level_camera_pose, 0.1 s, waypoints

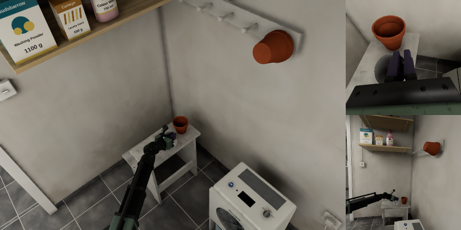R -115 1275 994, 57 38 73, 81 -15 -57, 7. Base. Camera 1878, -7 74 67, 100 9 0
R471819499557538573581485443007 B500500500

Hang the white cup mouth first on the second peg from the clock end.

R469818499564535568576471442000 B501500500
